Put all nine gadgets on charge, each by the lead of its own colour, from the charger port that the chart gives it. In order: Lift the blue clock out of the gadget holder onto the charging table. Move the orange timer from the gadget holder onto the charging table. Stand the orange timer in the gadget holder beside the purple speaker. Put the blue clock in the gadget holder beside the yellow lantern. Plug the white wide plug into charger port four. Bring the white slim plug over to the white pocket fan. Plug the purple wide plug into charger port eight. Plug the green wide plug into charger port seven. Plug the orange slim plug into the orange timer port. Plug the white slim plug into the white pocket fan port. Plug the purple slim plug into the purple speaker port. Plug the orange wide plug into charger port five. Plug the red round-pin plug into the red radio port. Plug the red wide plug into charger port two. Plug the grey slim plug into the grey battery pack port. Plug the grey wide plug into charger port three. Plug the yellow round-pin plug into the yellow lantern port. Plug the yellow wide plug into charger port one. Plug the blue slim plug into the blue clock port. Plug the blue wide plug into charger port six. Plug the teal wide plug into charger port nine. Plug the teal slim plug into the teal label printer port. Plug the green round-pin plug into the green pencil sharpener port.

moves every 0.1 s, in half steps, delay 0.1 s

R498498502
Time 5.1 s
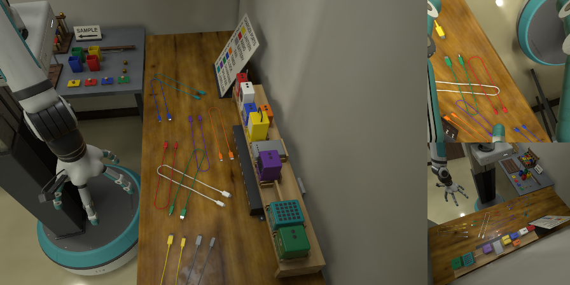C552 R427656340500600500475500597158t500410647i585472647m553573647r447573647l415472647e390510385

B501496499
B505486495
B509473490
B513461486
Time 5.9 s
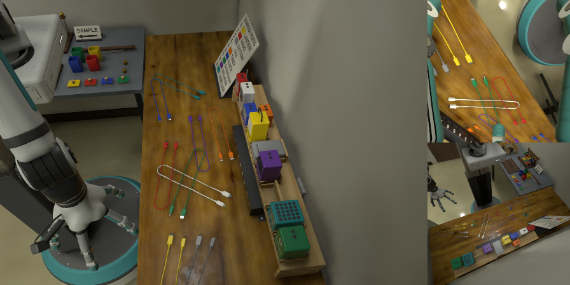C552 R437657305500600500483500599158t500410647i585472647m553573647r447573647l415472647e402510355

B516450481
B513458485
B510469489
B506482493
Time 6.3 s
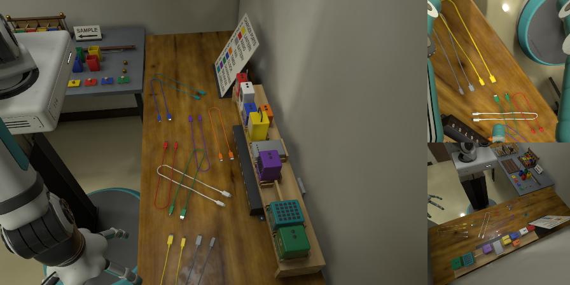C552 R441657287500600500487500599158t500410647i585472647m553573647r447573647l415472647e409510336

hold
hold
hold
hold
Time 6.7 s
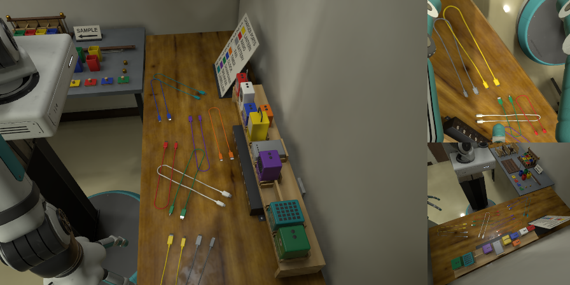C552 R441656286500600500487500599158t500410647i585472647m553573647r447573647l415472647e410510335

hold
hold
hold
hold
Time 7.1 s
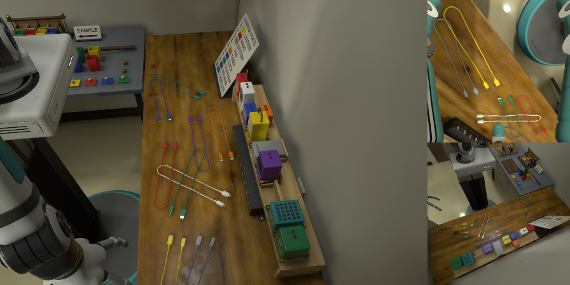C552 R441657285500600500488500599158t500410647i585472647m553573647r447573647l415472647e410510334

R505500528502504500500
R513502558504508502500
R522504589504516504500
R527506613504526506500
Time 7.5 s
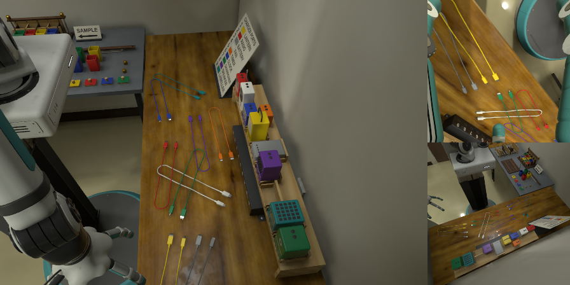C552 R445658300498600503497497600158t500410647i585472647m553573647r447573647l415472647e412508338

R531508623502534506500
R531508625500538506500
R529508623500542504500
R527508619500544504500
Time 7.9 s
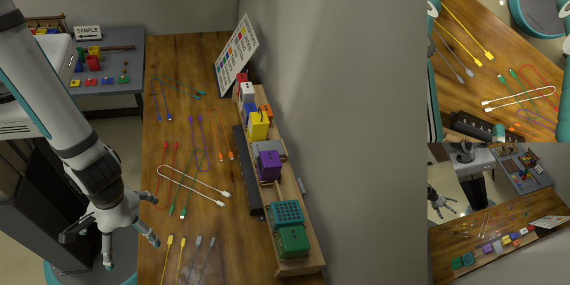C552 R451659324495600503523498597158t500410647i586472647m553573647r447573647l415472647e419506350

R527508617498544502500
R527508617496542500500
R527506617496540500500
R529506619498538498500
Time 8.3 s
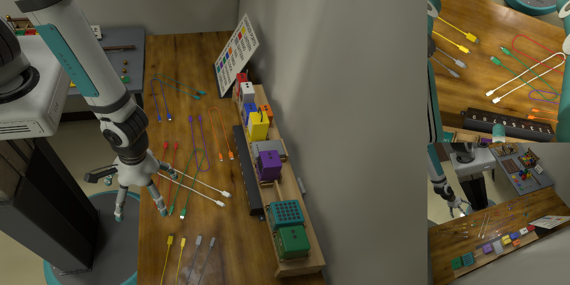C552 R458661352494600501555503583158t500410647i586472647m553573647r447573647l415472647e424505363

R529508621498534496500
R529508621498530496500
R529508623498524494500
R529508619500516494500
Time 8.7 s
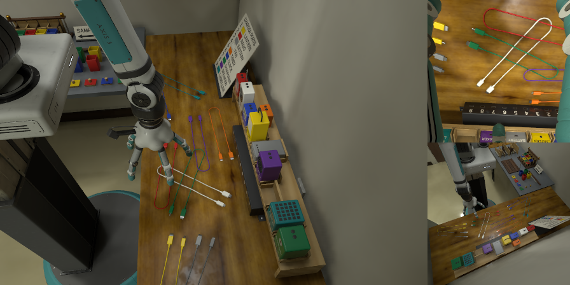C552 R464663376497600499570503571158t500410647i586472647m553573647r447573647l415472647e429506378

R524506597502508494500
R516504568
R509502534502500496500
hold
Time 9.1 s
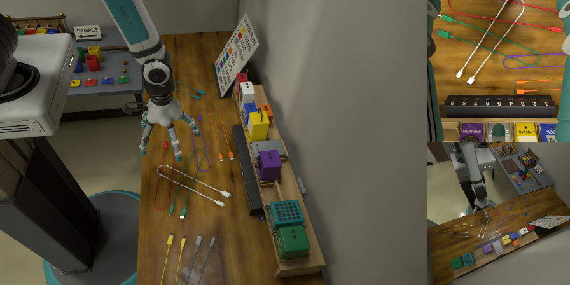C552 R468665392500600499573501568158t500410647i586472647m553573647r447573647l415472647e431507387

hold
R498498498502500500500
hold
hold
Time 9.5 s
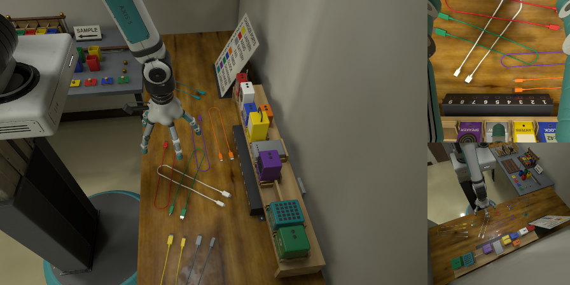C552 R468664392500600500573500568158t500410647i586472647m553573647r447573647l415472647e431507387

hold
hold
R498498496
R496496494
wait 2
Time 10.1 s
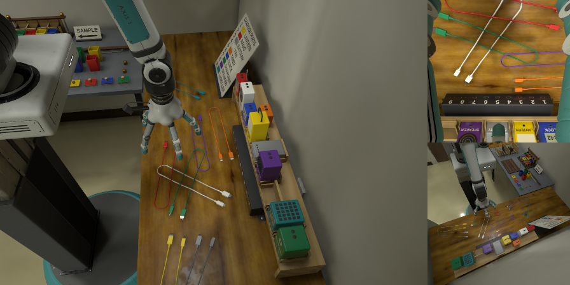C552 R467664391500600500573500568158t500410647i586472647m553573647r447573647l415472647e430507386

hold
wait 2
Re494502500
Re486506498
Re480508497
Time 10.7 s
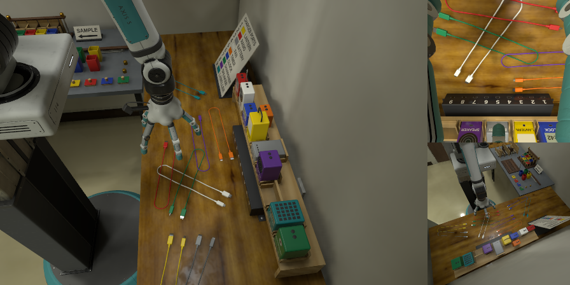C552 R467664391500600500573500568158t500410647i586472647m553573647r447573647l415472647e429507386

Re478508497
Re474510497
Re470512495
R498496498e466516495
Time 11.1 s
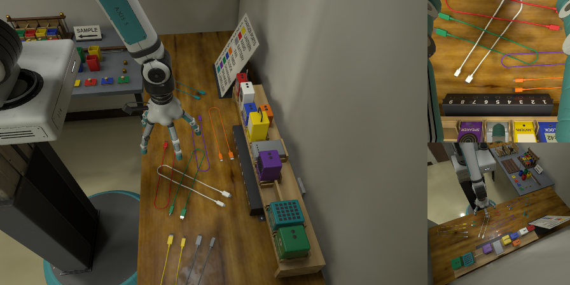C552 R468664391500600500573500568158t500410647i586472647m553573647r447573647l415472647e423510386

Re462518495
Re460522495
Re460524495
Re462524495
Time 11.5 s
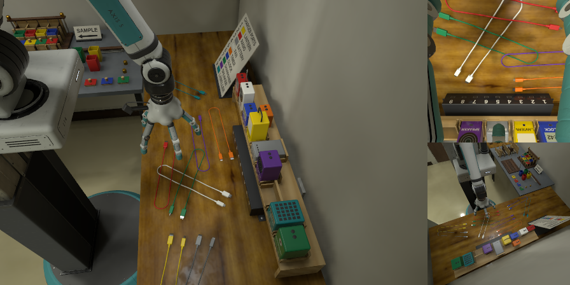C552 R467664391500600500573500568158t500410647i586472647m553573647r447573647l415472647e415514385

Re464524495
Re464526495
Re464528495
R500500498e464530495
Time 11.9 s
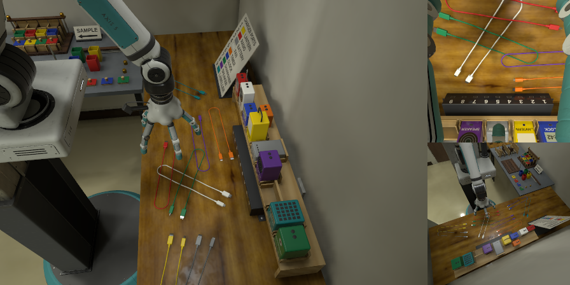C552 R467664391500600500573500568158t500410647i586472647m553573647r447573647l415472647e407520383

Re464532495
Re464532495
Re464532495
Re470530495
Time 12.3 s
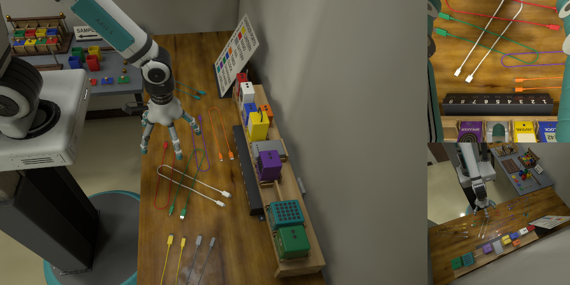C552 R468664391500600500573500568158t500410647i586472647m553573647r447573647l415472647e399527382

Re476524497
Re484520498
Re488516498
R500502498
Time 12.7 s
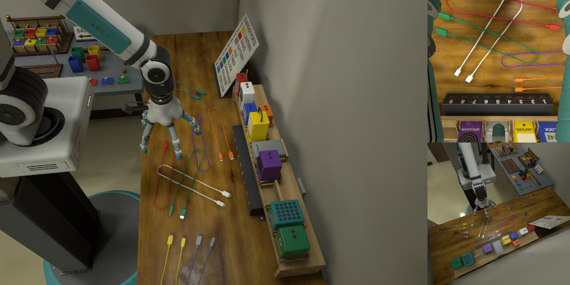C552 R467664391500600500573500569158t500410647i586472647m553573647r447573647l415472647e394531382

Re496508500
hold
hold
R498498500
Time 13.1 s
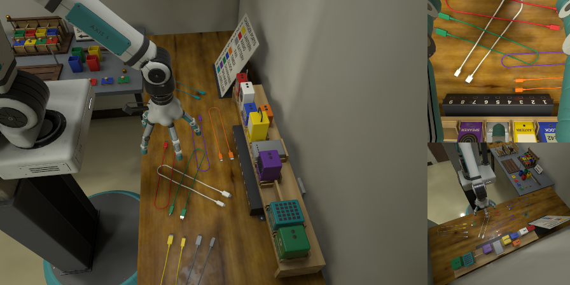C552 R467664391500600500573500569158t500410647i586472647m553573647r447573647l415472647e393532382

hold
hold
Ri501500500l499500500
Ri506498497l494498497
Ri513496493l486496493
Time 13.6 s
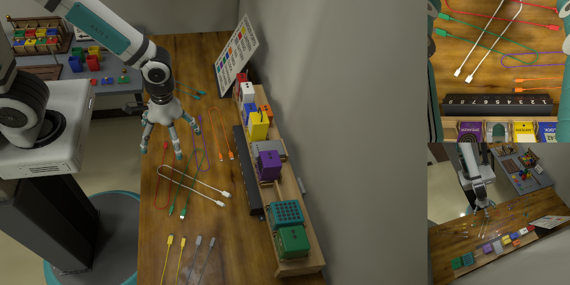C552 R467664392500600500573500569158t500410647i587472646m553573647r447573647l413472646e393532382

Ri517494490l483494490
Ri520493487l480494487
Ri515495489
Ri510497492l491497492
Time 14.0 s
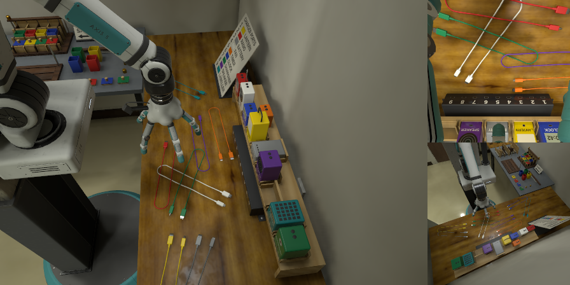C552 R467664392500600500573500569158t500410647i609464633m553573647r447573647l391465633e393532382

hold
Rl497499497
R504500502t500502500m499498500r501498500l497499497
R517506520t500506500m497495500r503495500
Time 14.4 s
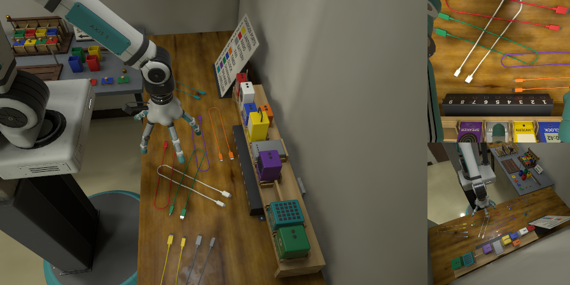C552 R468664392500600500573500568158t500411647i613463629m552571647r448571647l390464632e394532382

R535512543500504500500t500509500m495493500r505493500l497499497
R552520565500512498500t500510500m494492500r506492500
R566524582500522494500t500509500m494492500r506492500
R572526588500534490500t500507500m494492500r506492500
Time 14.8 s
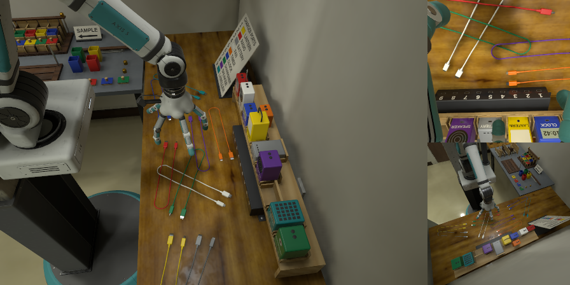C552 R479668405501600499579499562139t500423647i613463629m546562647r454562647l390464632e406535387

R572526588502542488500t500506500m494491500r506491500
R572524586506546486500t500505500m494491500r507491500
R574522582508546486500t500506500m493491500r507491500
R580520576510544486500t500507500m493491500r507491500
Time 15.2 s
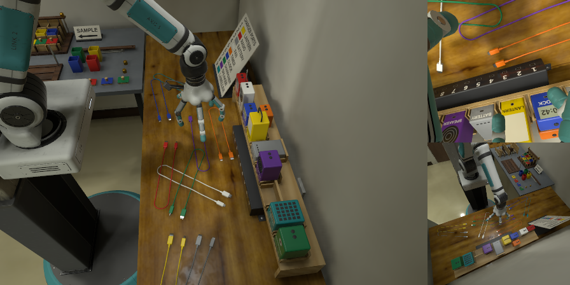C552 R497675427511599500595490528114t500431647i613463629m537551647r463551647l390464632e420542396

R588518568510538486500t500508500m493491500r506491500
R599512550508524490500t500508500m493491500r506491500
R609506535504510494500t500508500m493491500r507491500
R615500523502504496500t500508500m493491500r507491500
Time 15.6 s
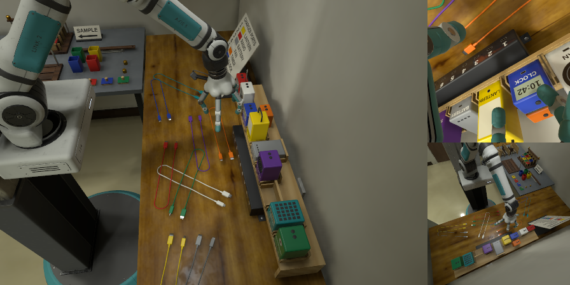C552 R517677437516599502598484513092t500440647i613463629m530541647r470541647l390464632e433553403

R608498517t500508500m497496500r503496500
R586498510t500509500m497496500r503496500
R558498503t500510500
R528496499t500502499m499498499r502498499
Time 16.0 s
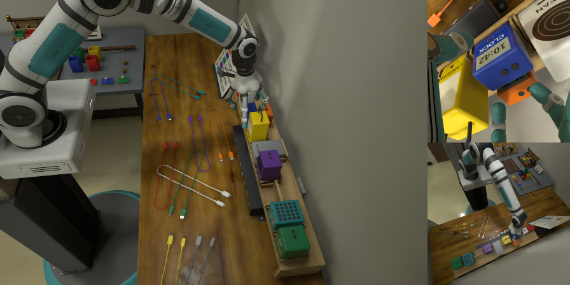C552 R537678440517599502598483513074t500452647i613463629m526535647r474535647l390464632e444564406

R506496498t500510497i498501502m494491497r507491497l499500499
Rt500503500i499500500m500499500r500499500l497499497
Rt500504501i500500499l497499497
R496504498i501500499
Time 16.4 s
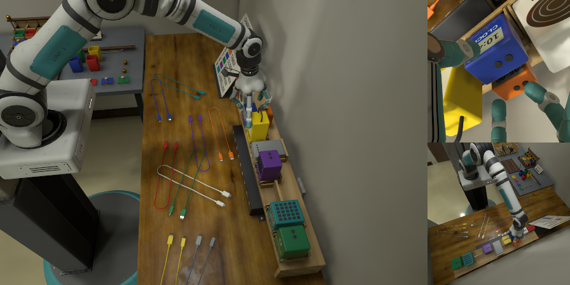C552 R537678440517599502598483513067t500457646i611464630m524533646r476533646l390464632e445564406

R494522500502502500500l496499496
R492536500500504500500i501500500
R496536498500504500500
R498530498
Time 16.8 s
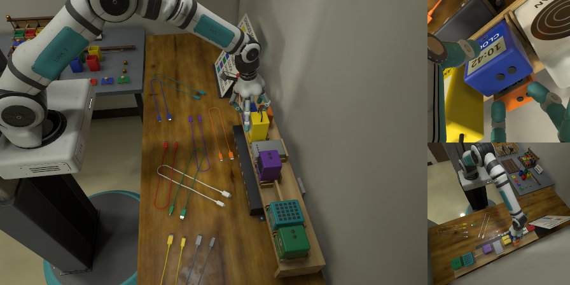C552 R536684441517599502598483510069t500457647i613463629m525534647r475534647l389464631e446567407

R498522498
R498516498
hold
hold
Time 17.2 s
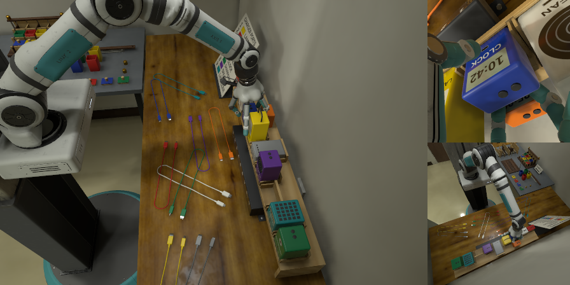C552 R536688441517599502598483510069t500457647i613464629m525534647r475534647l389464631e448569407

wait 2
Rt500503500m498498500r502498500l498499498
Rt500506500m496496500r504496500
hold
Rt500506500m497496500r503496500
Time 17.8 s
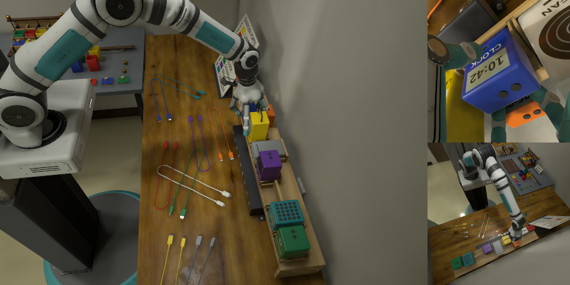C552 R536688441517599502598483510060t500462647i613464629m522531647r477531647l388464631e448568407

Rt500506500m497495500r500499500
Rt500506500m497495500
Rt500506500m500499500
Rt500506500
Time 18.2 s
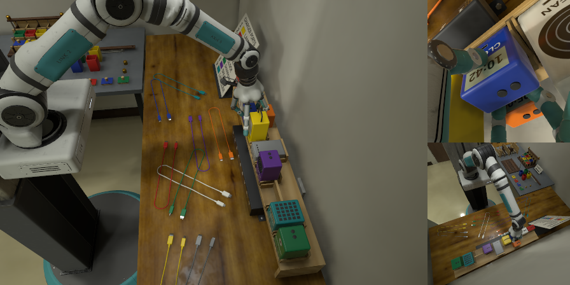C552 R536688441517599502598483510053t500469647i613464629m520528647r478530647l388464630e448568407

Rt500502499m498497499r502498499
Rt500507496i498500502m493491496r506493497l501500500
R498498498t500512493i495501504m490486494r509488495l504501503
Rt500516492i493502506m490485493r509487495l506502505
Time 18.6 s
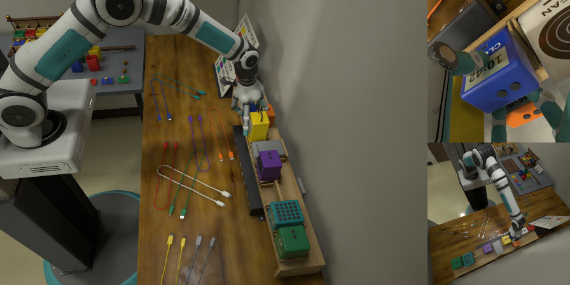C552 R536688441517599502598483510048t500471646i609464632m519527646r481528646l393465635e448569407

R498496498i494502505r507489496l506502504
R498492498i494502505r506490496l504501503
R498484498i494502505m492487494
R498474498i494502504m493486494
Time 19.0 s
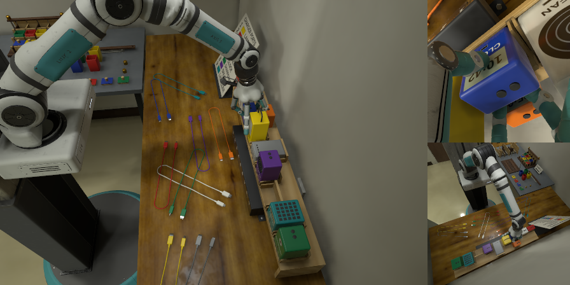C552 R536687441517599502598483510047t500471646i604466637m518527646r481528646l401468641e447568407

R498468498i495502504r505490496l499500499
R498466498
R500466498i496501502r505489496l499500499
R498466498i499500500m494486494
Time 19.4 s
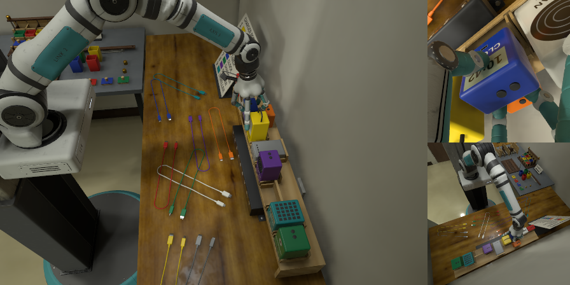C552 R536680441517599502598483510047t500471646i597468642m518527646r481528646l404469643e445565406

R498470498
R498480498i497501501
hold
Ri494502503r504489496
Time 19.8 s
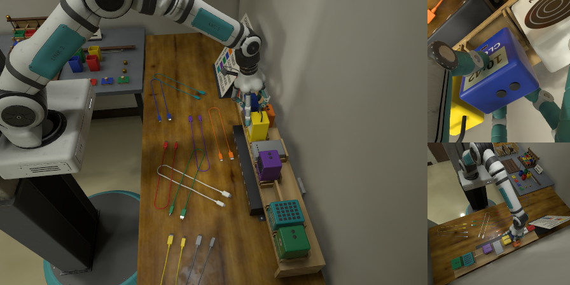C552 R536677441517599502598483510047t500471646i595469642m518527646r481528646l405469643e444563406

Ri494502503m494485494
R492498496
R470498493
R444496491
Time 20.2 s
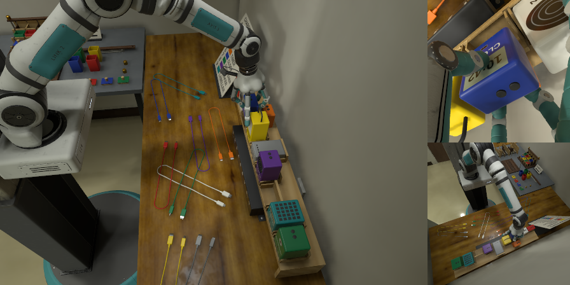C552 R534677440517599502598483510047t500471646i590471645m518526646r481527646l405469643e442562406

R418496486
R401498477m495485494
R397502465
R411508448500500502500
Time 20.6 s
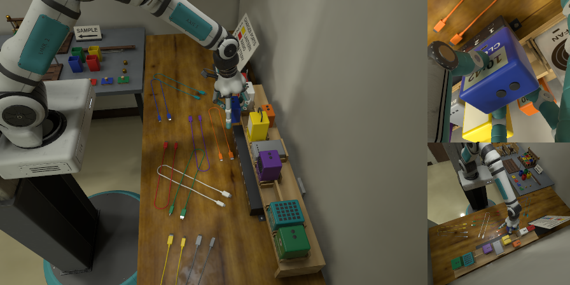C552 R512678434517598502598482510047t500471646i589471645m519526646r481527646l405469643e431550402

R444518423500500504500
R476526405
R497530396
R507532396500498498500
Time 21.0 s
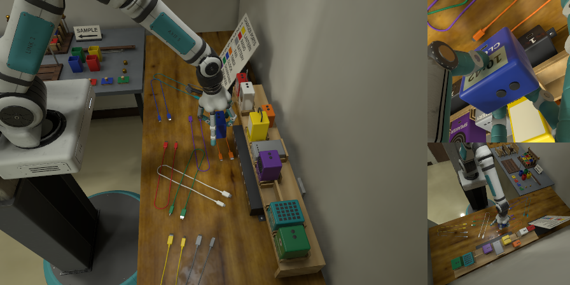C552 R507684414516599502598484510047t500471646i589471645m519526646r481527646l405469643e429547395

R511534398500498496500m496485494r503489496
R512540402500498496500
R512556416
R510566436498500500500
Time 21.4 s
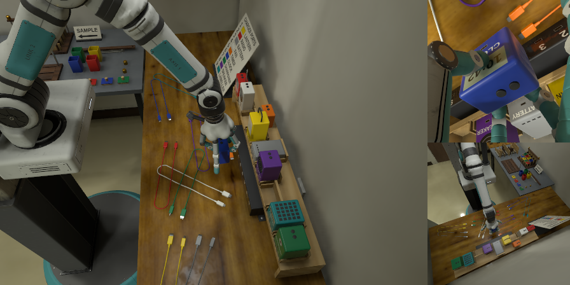C552 R510693396518598503598482512047t500470646i589471645m519526646r481527646l405469643e436551387

R505564464498498502500
R500548488
R496522498
R498502500
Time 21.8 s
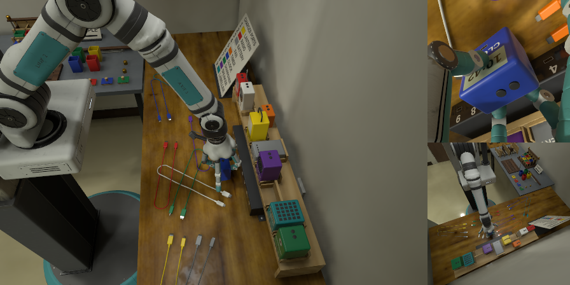C552 R511704392517599503598483513047t500470646i589471645m519526646r481527646l405469643e443557385

hold
Rm496485495r502489497
hold
hold
R498506498
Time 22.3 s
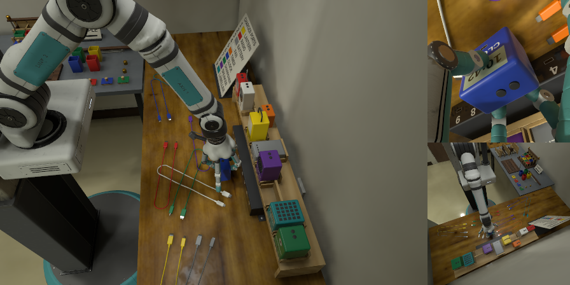C552 R511704392517598502598483513047t500470646i589471645m519525646r481527646l405469643e443557385

R498518498
R498522498
R500518498
R498512498
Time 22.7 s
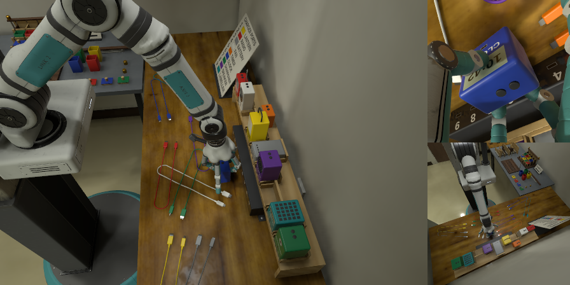C552 R511708392517599502598483513047t500470646i589471645m519525646r481527646l405469643e446560386

R498506500t501517492m497485494r501489496
hold
hold
R498502498t501515493m495488495r502491497
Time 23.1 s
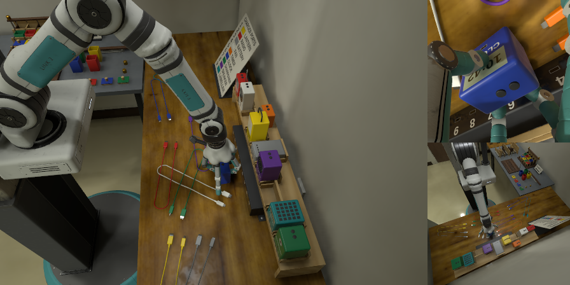C552 R511709392517598502598483513047t500470646i589471645m519525646r481527646l405469643e447561386

Rt500507497m499494498r500496499l498499499
Rt500499500m500499500r500500501l499500500
Rm501500500r499500500
Rt500499500m501500500r499500500
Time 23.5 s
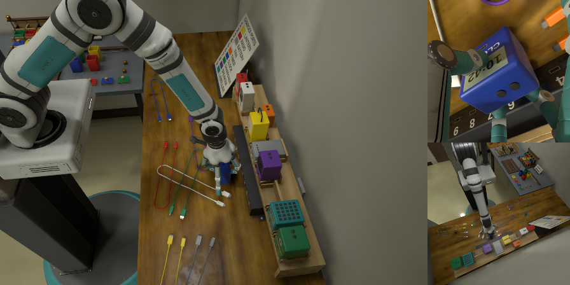C552 R511710392517598502598483513050t500469646i589471645m520527647r480528646l405469643e447561386

Rt500499500m501500500
Rt500497500i504499498m502501500r498501500l496498497
Rt500492500i508498496m504504500r496505500l493497495
Rt500490500i513496492m506508499r493508500l491497494
Ri513496492m504506500r495506500l487496490
